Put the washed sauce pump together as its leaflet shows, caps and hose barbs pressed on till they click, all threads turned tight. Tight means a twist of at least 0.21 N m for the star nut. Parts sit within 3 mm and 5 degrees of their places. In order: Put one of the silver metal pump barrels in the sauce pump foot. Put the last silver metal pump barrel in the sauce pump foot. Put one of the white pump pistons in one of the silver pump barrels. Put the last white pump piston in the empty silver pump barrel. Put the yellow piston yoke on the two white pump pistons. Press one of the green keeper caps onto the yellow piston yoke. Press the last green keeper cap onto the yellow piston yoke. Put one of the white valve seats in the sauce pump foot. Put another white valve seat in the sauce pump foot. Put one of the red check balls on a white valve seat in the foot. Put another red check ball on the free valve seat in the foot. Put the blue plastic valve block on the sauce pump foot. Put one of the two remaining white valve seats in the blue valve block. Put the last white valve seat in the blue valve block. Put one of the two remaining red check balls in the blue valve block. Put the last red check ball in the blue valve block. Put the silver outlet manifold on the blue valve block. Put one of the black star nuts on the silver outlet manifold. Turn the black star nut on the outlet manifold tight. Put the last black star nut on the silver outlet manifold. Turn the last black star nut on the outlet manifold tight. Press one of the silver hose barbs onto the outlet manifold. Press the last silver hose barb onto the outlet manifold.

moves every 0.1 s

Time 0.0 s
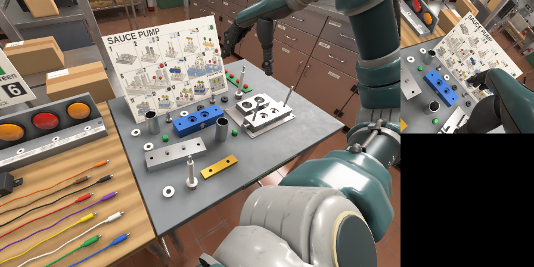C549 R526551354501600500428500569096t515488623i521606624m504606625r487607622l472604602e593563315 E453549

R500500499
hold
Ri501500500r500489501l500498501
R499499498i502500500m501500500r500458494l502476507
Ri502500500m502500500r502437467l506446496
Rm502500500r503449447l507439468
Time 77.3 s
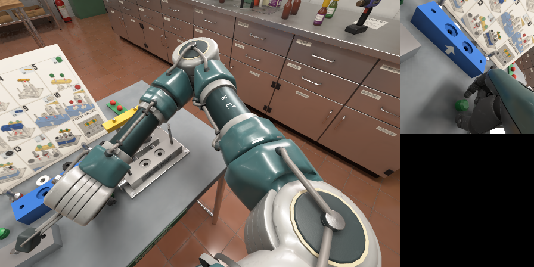C549 R438618304512598513428500569020t515522624i516571626m506543575r490540566l478539560e499550345 E453549

Rt500505500i500494500
Rt500505500
Rt500505500i500494500
Rt500504500i500494500
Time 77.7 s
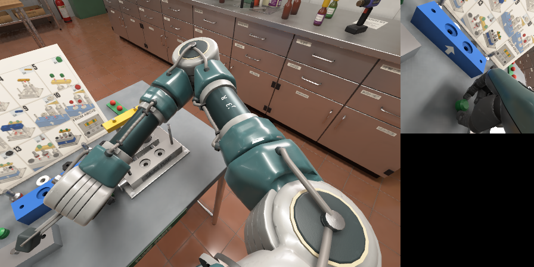C549 R438618304512598513428500569010t515528624i516564626m506543575r490540566l478539560e499550345 E453549

Rt500504500i500494500
Rt500501500i500497499
Rt500505498i501493497m500500498r500500498l501500498
R500498499t500507498i501492497m500500497r500500497
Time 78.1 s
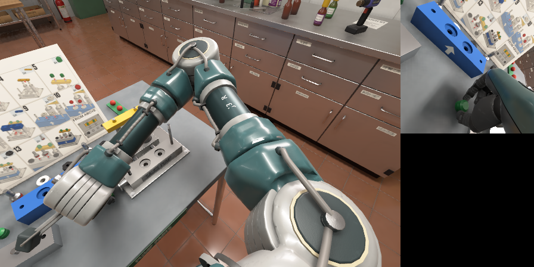C549 R438618304512598513428500569009t515528624i516561625m506544574r490540565l479539559e499550345 E453549

R500491499t501509498m500500497l501501497
R500482499m500500497r500500497l501500497
R500469498m500500497r500500497l501500497
R500458498t500508498m500500497r500500497l500500498e507475500
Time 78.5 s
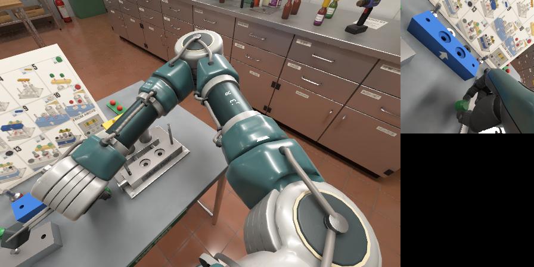C549 R438612304512599513428500569008t515529624i515562625m506544570r490540562l479539556e500547345 E453549

R500450498m500500497r500500497l500500498e509469499
R500447500e512469499
R502447505m500500497r500501498l500501498e517472499
R505448511
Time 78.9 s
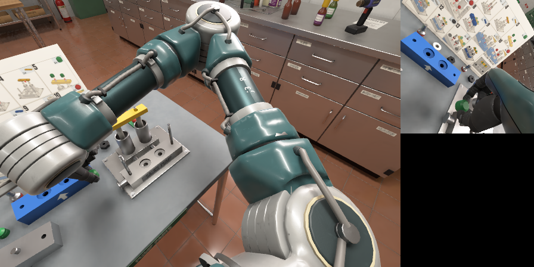C549 R438589306512598513428500570008t515529624i515562625m506544567r490541559l479540553e504535345 E453549

R509455522499499500500
R512462532m500501498r500501499l500501499
R515474542500500500500
R516484546e547506504
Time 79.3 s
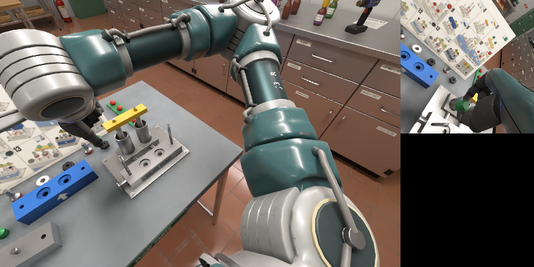C549 R443575320512599512428500569009t515529624i515562625m507545564r490542558l478541552e520531346 E453549

R517493549e548511503
R517496549e546513501
R517498547e541513499
R516499544
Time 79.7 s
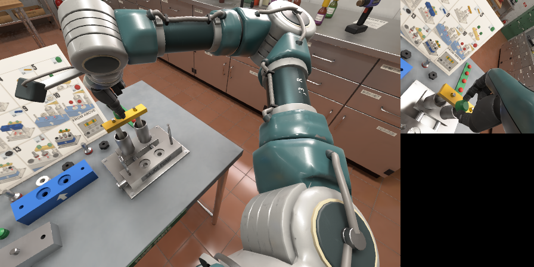C549 R450574340512599512428501569009t515529624i515562625m507545564r490542558l478541552e538535346 E453549

R514500538
R511502530
R508503520
R505503513
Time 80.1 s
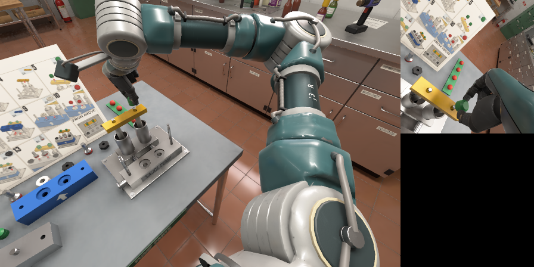C549 R454575351512599512428501569009t515529624i515562625m507545564r490542558l478541552e546539345 E453549

R502502506
hold
hold
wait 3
R500500497
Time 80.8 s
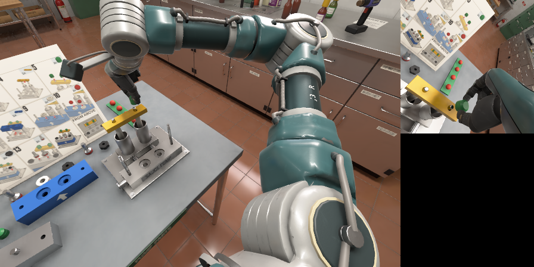C549 R454575353512598512428500569009t515529624i515562625m507545564r490542558l478541552e547540345 E453549

R499501495499500500500
R499502494498500499500
R498501494
R498501495499500499500
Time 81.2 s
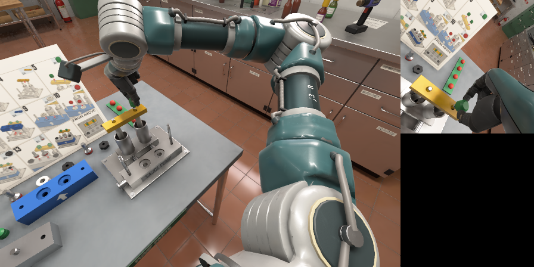C549 R454576351513599510428502569009t515529624i515562625m507545564r490542558l478541552e546540345 E453549

R499501495499500499500
R500502496
R500502498499500500500
R500503499
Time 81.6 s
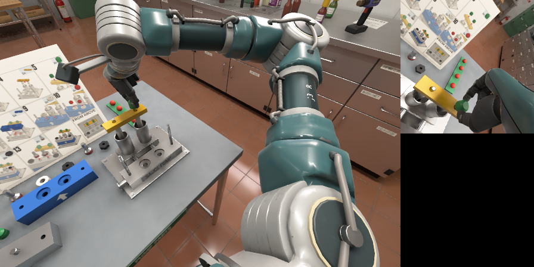C549 R454577350514599509428504569009t515529624i515562625m507545564r490542558l478541552e546540346 E453549

R500503499
R500503498
R500502498
R500503498
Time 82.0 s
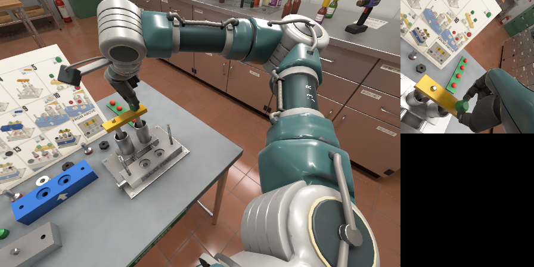C549 R454578350514599509428504569009t515529624i515562625m507545564r490542558l478541552e546541346 E453549

R500504499
R500504499
R500504499
hold
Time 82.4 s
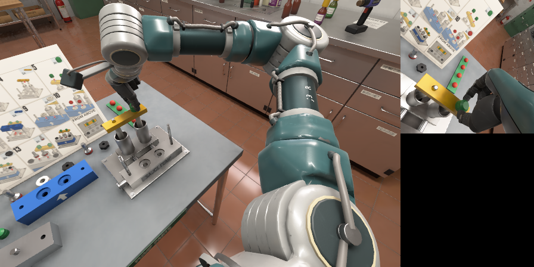C549 R453580350514599509428504569009t515529624i515562625m507545564r490542558l478541552e546541346 E453549

hold
R500499498
hold
hold
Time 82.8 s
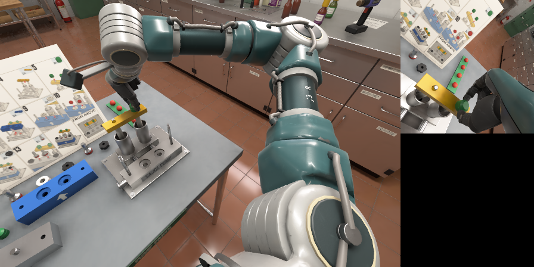C549 R453580350514599509428504569009t515529624i515562625m507545564r490542558l478541552e546541346 E453549

hold
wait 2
Rt502516495i502486496m500499501l500500501
Rt503527490i504475490
R500500499t504533485i506468485r499501499l501500500
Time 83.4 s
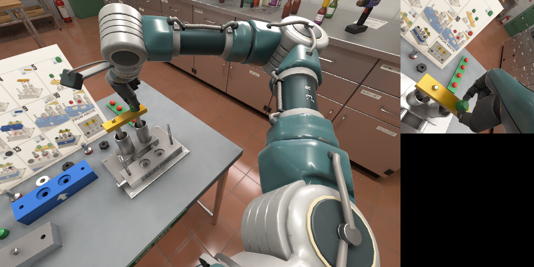C549 R453580350514599509428504569007t515531624i518562626m507544565r490542558l478541553e546541346 E453549

R500502499m500501499l500500499
R500503499t508531486i498469484m500501498l500501499
R501504498t511528489i502471487r500501499l500501499
R501505498t512532486i504469484
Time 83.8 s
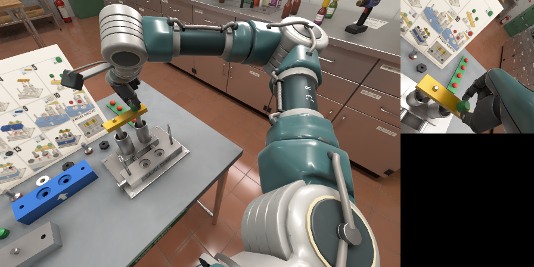C549 R453580350513599509428504569006t510532623i517561625m507545563r490543557l478542552e546542346 E453549

R501506499t512532486i504469485
R501508499t512532486i505469485r500500499
R502510499
R502511499
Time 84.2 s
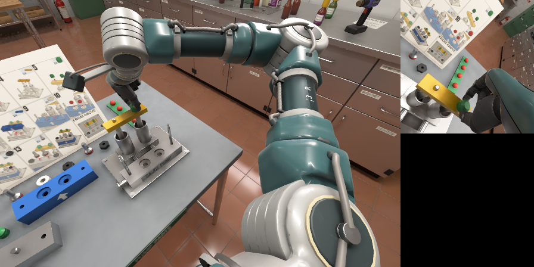C549 R453581351513599509428503569007t511531623i516561625m507545563r490543556l478542551e546542346 E453549

R502512500
R502514500t507532486i506468484
R500500499500500499500
hold
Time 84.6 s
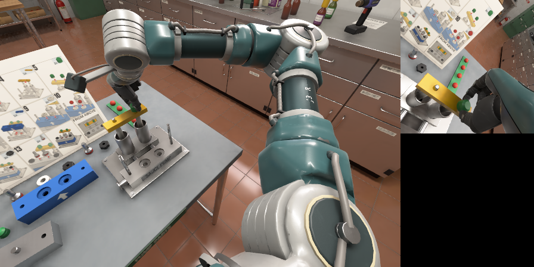C549 R453581351513599509428503569007t511531623i516561625m507545563r490543556l478542551e546542347 E453549

hold
hold
R501501497
R501501498
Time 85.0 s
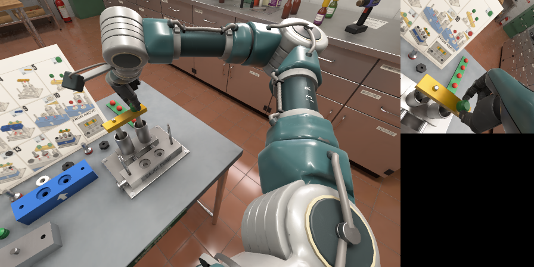C549 R453580351513599510428503569007t511531624i517560625m507545563r490543556l478542551e546542346 E453549

R500499499500500500500
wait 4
R500500498t504517495i502483494
Rt499500500i500499500
Rt500499500i500501500
